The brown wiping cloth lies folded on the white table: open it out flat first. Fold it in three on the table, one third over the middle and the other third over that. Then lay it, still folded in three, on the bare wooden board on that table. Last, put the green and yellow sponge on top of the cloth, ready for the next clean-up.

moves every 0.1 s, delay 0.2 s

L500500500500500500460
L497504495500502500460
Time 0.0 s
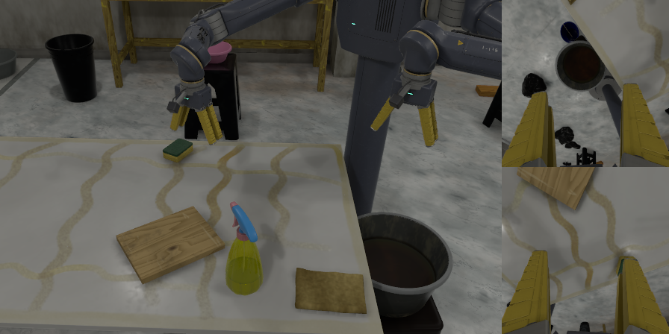C535 R460674539500600500417500556110e465626625 L595653504500600500417500556110e680604491

L491511488500506500460
L485519480500512500500
L479525472500516500460
L477529468499517500460
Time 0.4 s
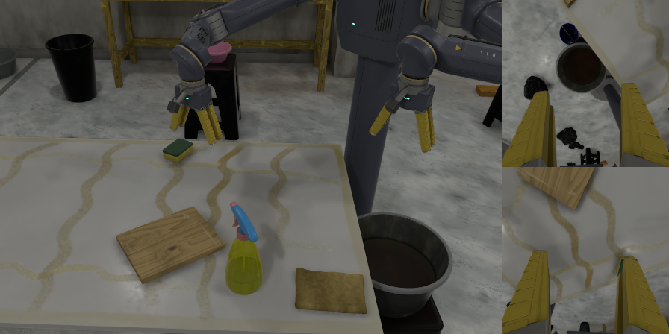C535 R460674539500600500417500556110e465626625 L593656501500600501421500561102e679606491

L476530466499518500460
L475530466499519501500e475531502
L475530466499519501500e474532503
L476531466499518501500
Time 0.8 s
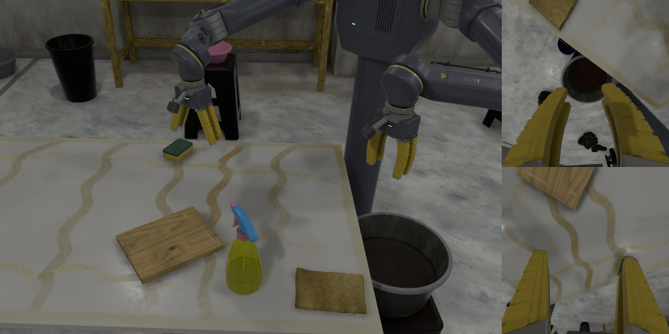C535 R460674539500600500417500556110e465626625 L584666489501600501436500577057e670616491

L475530466499518501500
L475530466498519500500
L475530466498519500500
L475530466498518501500
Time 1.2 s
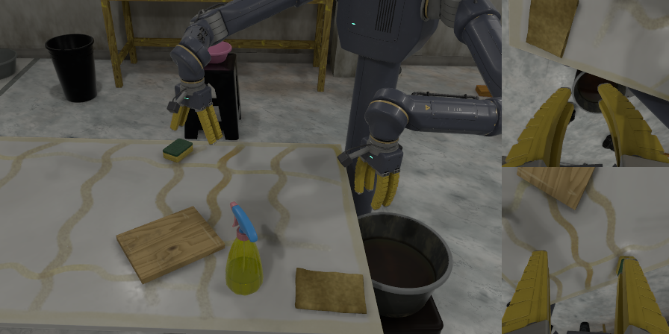C535 R460674539500600500417500556110e465626625 L572681473500600502462499593045e658628492

L475531466499518501500
L475530466499518501500
L475529466498518501500
L479524471498516501500
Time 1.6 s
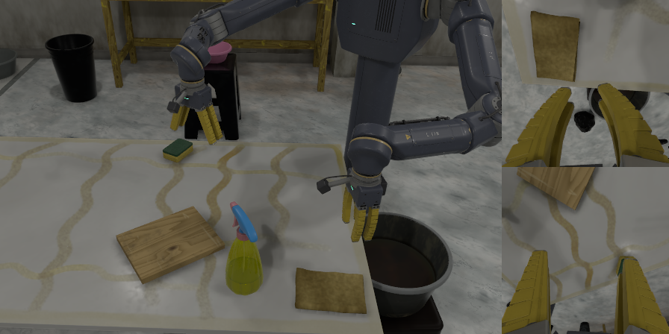C535 R460674539500600500417500556110e465626625 L562694459500600502488498599045e641636495

L484518479498512500500
L491510487498507500500
L496504494
L499500497
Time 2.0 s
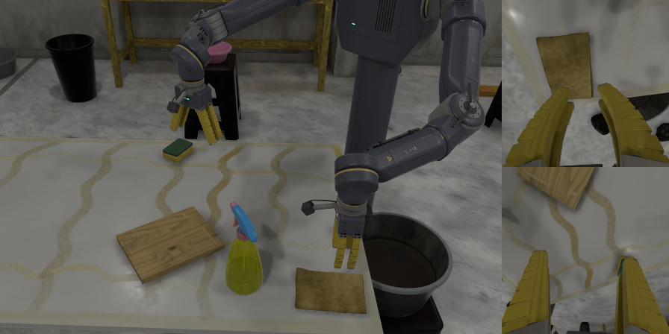C535 R460674539500600500417500556110e465626625 L554703449501600502509498600045e623638500

hold
hold
L505504499
L514510498499501500500
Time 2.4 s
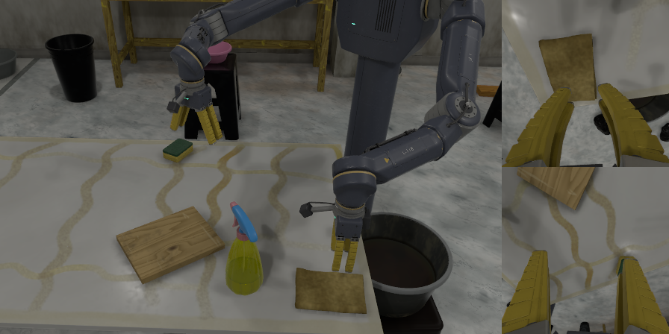C535 R460674539500600500417500556110e465626625 L553704448500600501510499600045e621638500

L525518496
L533525495500502500500
L531528495
L522527497500502501500
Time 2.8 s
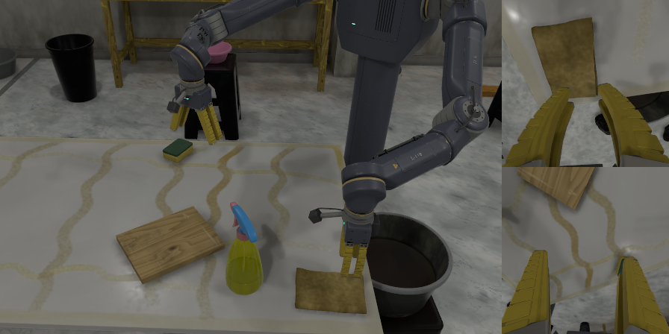C535 R460674539500600500417500556110e465626625 L561709447501600500511500599045e627641500

L512524498
L505521499500500500500
L501515500
hold
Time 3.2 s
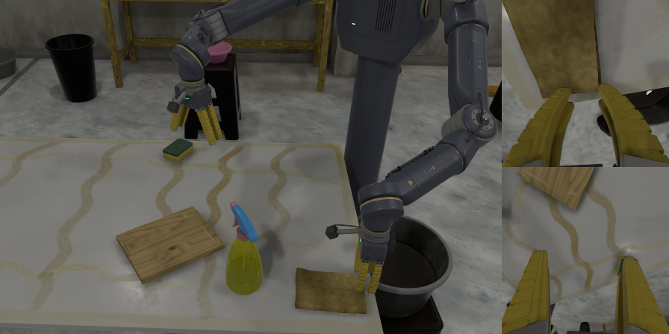C535 R460674539500600500417500556110e465626625 L569720445500600500513500599045e634646501

hold
hold
hold
L501501500
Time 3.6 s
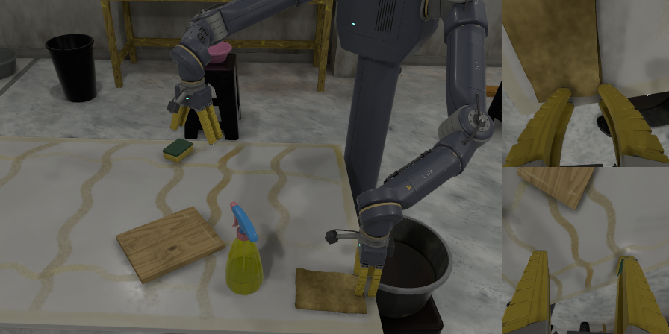C535 R460674539500600500417500556110e465626625 L569723445500600500513500599044e632648502

L501503500
L500505500
L500507500
L500500500
hold
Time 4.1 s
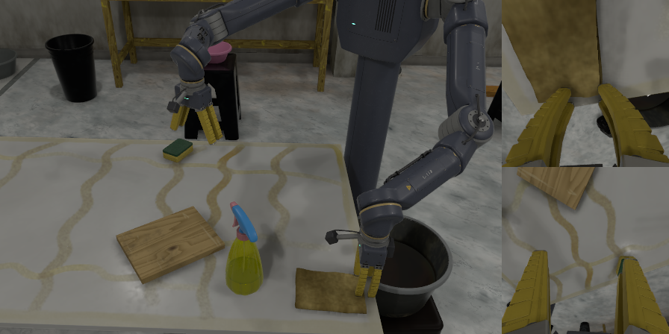C535 R460674539500600500417500556110e465626625 L569723445500600500513500599044e632648502

hold
hold
hold
hold
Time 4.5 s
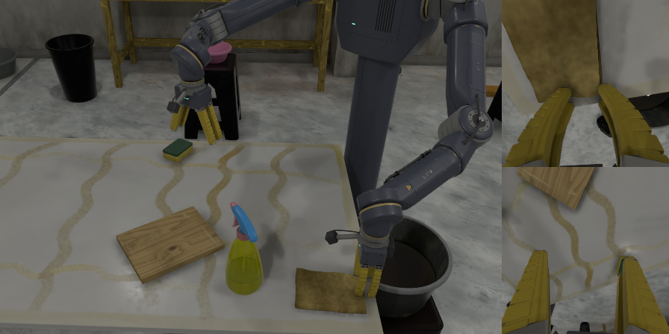C535 R460674539500600500417500556110e465626625 L569723445500600500513500599044e632648502

L500500499500500500490
L500500497500500500490
L500500496500500500490
L499500495
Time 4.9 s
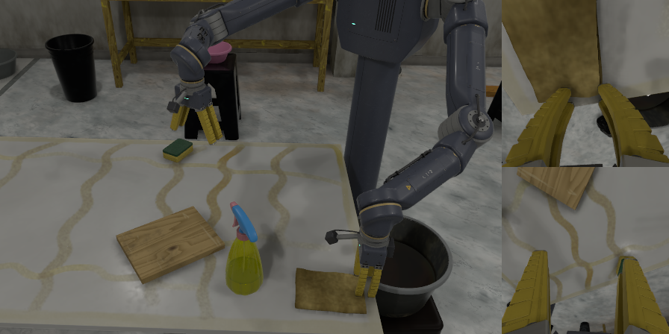C535 R460674539500600500417500556110e465626625 L569723445500600500513500599044e632648502

L499500495500500500490
L499500495500500500490
L500501496500500500490
L500501497500500500490
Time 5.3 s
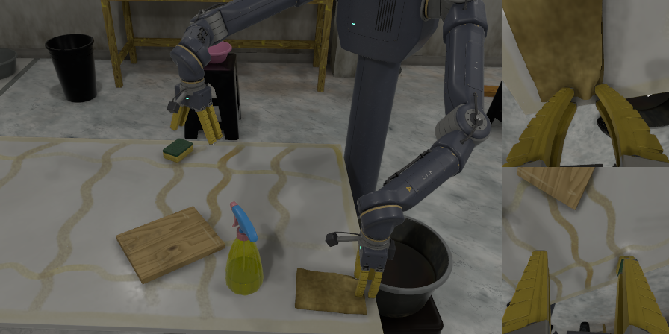C535 R460674539500600500417500556110e465626625 L569723443500600500513500599029e630647502

L500501498500500500490
L500501499500500500491
L500501500500500500494
L500501500500500500495
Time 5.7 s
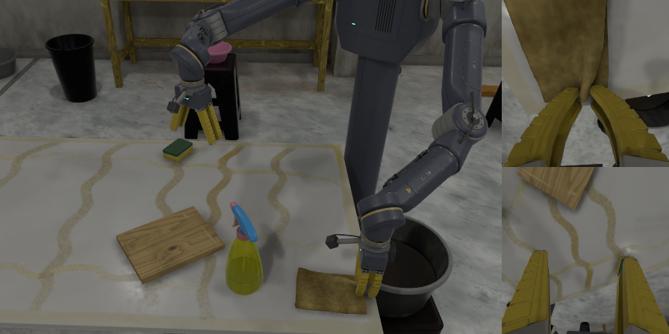C535 R460674539500600500417500556110e465626625 L569723442500600500513500599013e628646502

hold
hold
hold
hold
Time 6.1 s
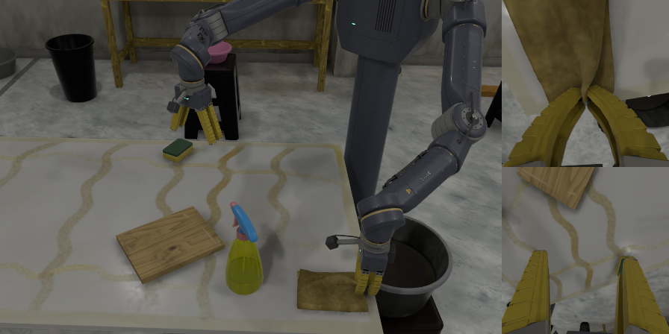C535 R460674539500600500417500556110e465626625 L569724442500600500513500599004e628646502

L500500500500500500540
L500499501
L500498503
L501498505
L501499506
L501499506
L500499506
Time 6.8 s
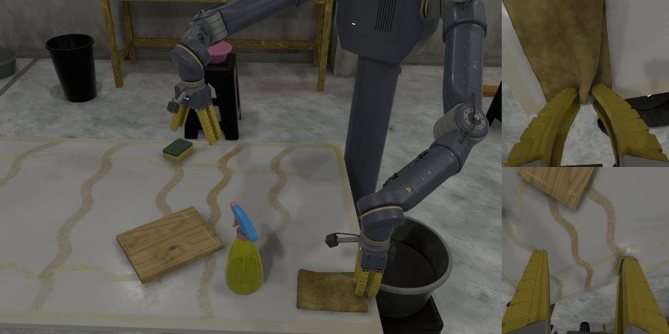C535 R460674539500600500417500556110e465626625 L569723443500600500513500599029e630647502

L501499504
L500496501
L500493498
L499493496
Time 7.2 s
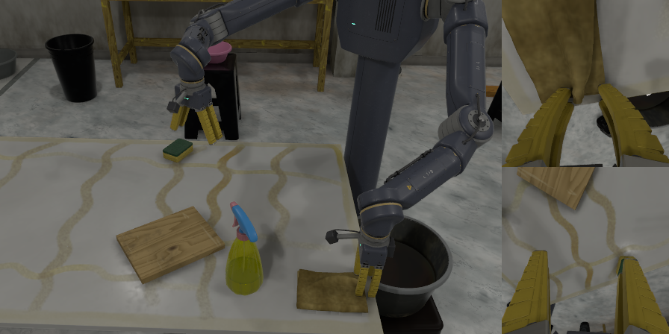C535 R460674539500600500417500556110e465626625 L569722445500600500513500599045e633648502

L499495495
hold
L500499499
hold
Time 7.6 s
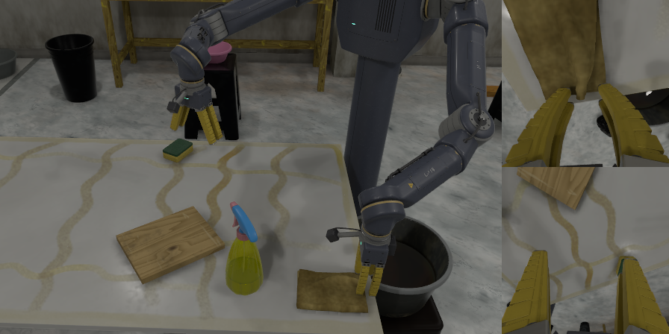C535 R460674539500600500417500556110e465626625 L569720444499600500513500599045e632646501

hold
L500503498500500500460
L500506497500500500460
L499506497500500500460
L499504499
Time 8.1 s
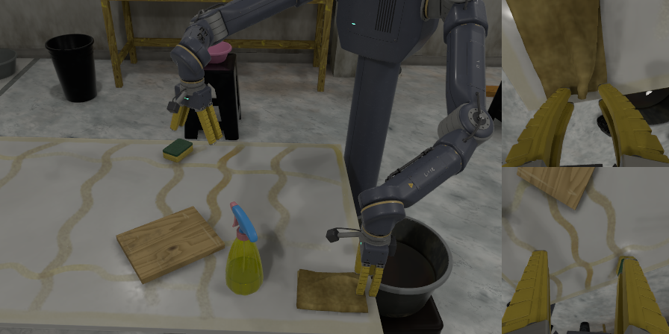C535 R460674539500600500417500556110e465626625 L569720443500600500513500599045e631646501

L500503500
L500503500499500500461
L500503500
L500502500
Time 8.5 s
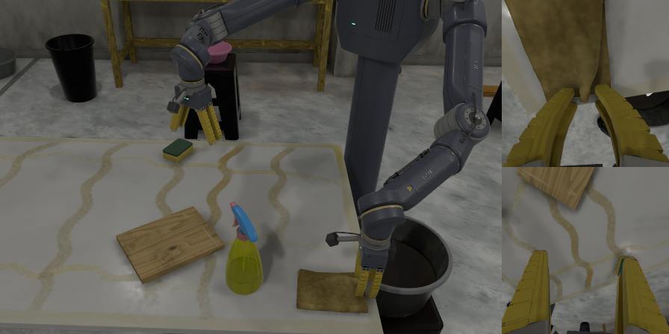C535 R460674539500600500417500556110e465626625 L569722442500600500513500599027e629646502

hold
hold
hold
L500497501
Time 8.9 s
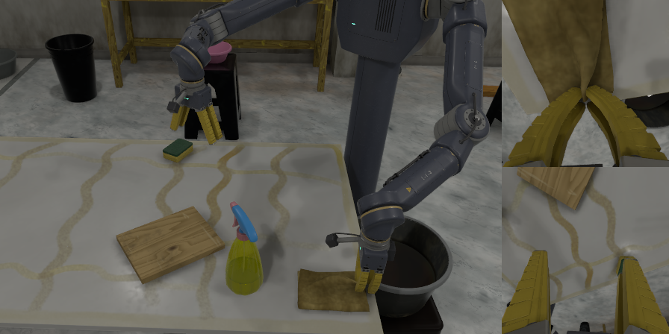C535 R460674539500600500417500556110e465626625 L569723442500600500513500599001e629647502

L500492502
L501489502
L501488502
L501492502
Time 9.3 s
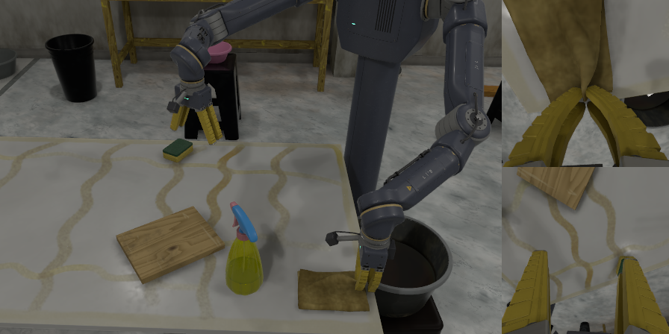C535 R460674539500600500417500556110e465626625 L569721443500600499513501599000e631646502

hold
hold
L499500500
hold
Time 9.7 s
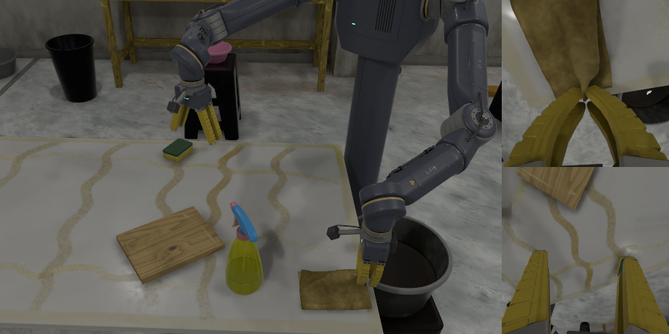C535 R460674539500600500417500556110e465626625 L569718444500600499513501599000e633646501

hold
hold
L499500499
hold
hold
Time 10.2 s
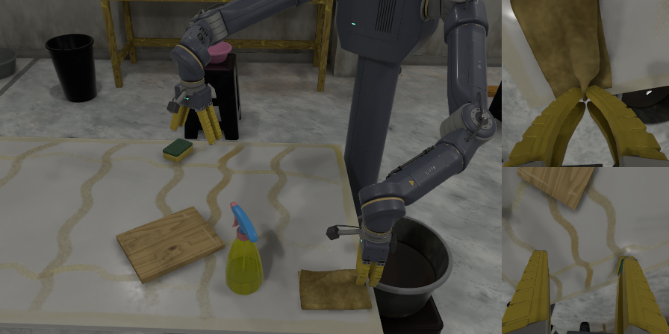C535 R460674539500600500417500556110e465626625 L569718444500600500513500599000e633646501

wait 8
L500500500500500500540
L500500501500500500540
L500500501500500500540
L500500501501500500540
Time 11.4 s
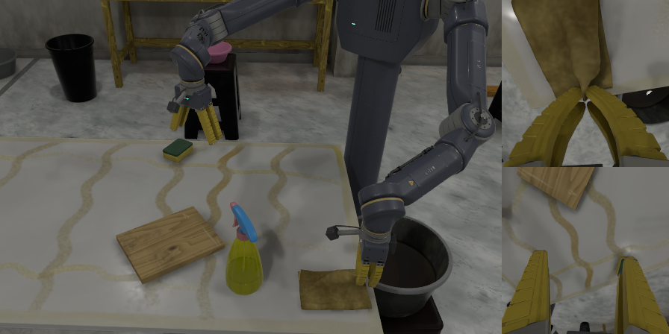C535 R460674539500600500417500556110e465626625 L569718443500600500513501599000e632646501

L500500500501500500540
L500499500500500500538
hold
hold
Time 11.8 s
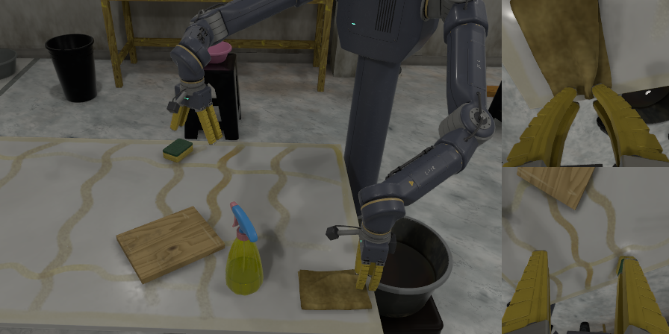C535 R460674539500600500417500556110e465626625 L569718444500600500513500599031e632646501

hold
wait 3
L500500501
L500499502
L501499503
